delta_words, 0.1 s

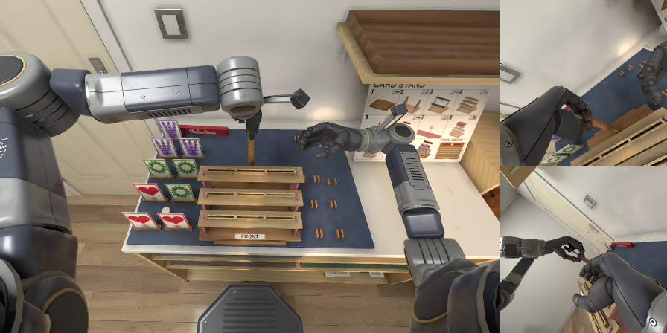R 154 408 346, -78 0 -63, -63 1 78, 36, tips 15 21 125, 21 73 126, 4 72 126, -13 73 121, -27 74 109. L 4 403 398, -1 100 -1, -5 -1 -100, 7, tips 17 -35 124, 25 -55 125, 5 -59 125, -10 -41 58, -22 -41 53. Base. Head 0 54. Camera 682, 0 82 58, 100 0 0

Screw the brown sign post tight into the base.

R right 0t500500500r500500500l500500500 L left 1 up 1 away 1 cw 25 tipright 1 close 7t501480492i497509496m500511494r500499499l500499499 B500500500
